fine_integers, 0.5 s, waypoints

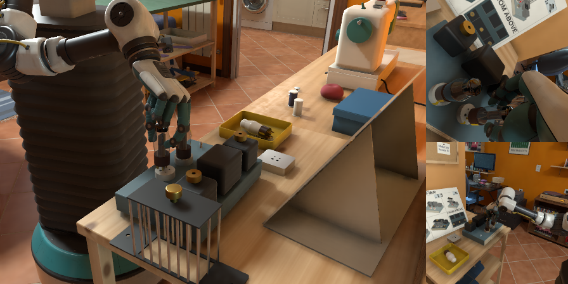R 464 -519 905, -10 -33 -94, 96 -28 0, 24, tips 15 26 124, 25 65 126, 5 66 125, -10 43 56, -22 42 51. Base. Camera 703 -1124 1239, -21 86 -47, 97 24 2
46372,-51899,90538,23291,17377,-4065,2417,1482,2616,12400,2468,6471,12551,539,6594,12510,-999,4327,5558,-2196,4199,5112,0,0,0

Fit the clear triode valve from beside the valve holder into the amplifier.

46682,-51765,89861,23552,16600,-3820,952,1830,6005,11007,2162,4622,11866,517,4911,11737,-1010,4354,5531,-2123,4116,5078,-1,2,3
